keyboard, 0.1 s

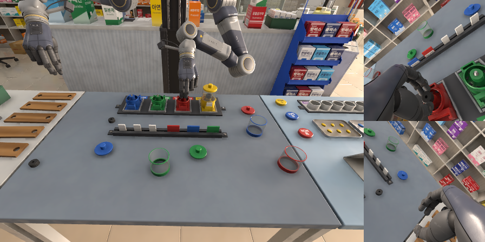R -425 243 567, 0 100 0, 33 0 -94, 27, tips 15 26 125, 24 68 126, 6 67 125, -10 40 66, -21 39 60. L 13 368 627, 0 100 0, -6 0 100, 19, tips 15 -30 124, 23 -65 125, 6 -64 125, -10 -40 65, -21 -40 59. Base. Camera 445, 1 64 77, 100 -2 0

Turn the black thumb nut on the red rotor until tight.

R> x1 L> f1 e5 x16 thumb 0 -2 0 index -1 3 -1 middle 0 2 0 little 0 0 -1
